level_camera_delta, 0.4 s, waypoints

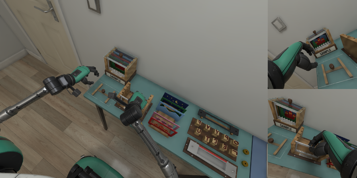R 40 609 313, -19 94 27, 58 -11 81, 0, tips 15 41 124, 24 53 125, 6 54 125, -10 42 56, -22 41 51. L -171 596 440, 35 88 33, -41 46 -79, 34, tips 15 -23 125, 24 -71 125, 6 -72 125, -10 -40 66, -21 -39 59. Base. Camera 726, 7 84 54, 100 -9 0

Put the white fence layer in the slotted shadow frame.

R500506500500500500500t502517493i498490496m500493496r500499500l501499501 L500500500500499500500t500500500i500499501m500500500r499500500l499500501 B500500500
